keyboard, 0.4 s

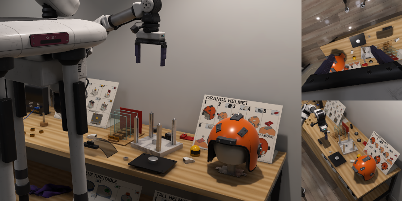R 3 229 1463, 0 100 0, -83 0 56, 110. Base. Camera 752, 1 26 97, 100 -2 0

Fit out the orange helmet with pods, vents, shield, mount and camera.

B 64 -72 -0.1
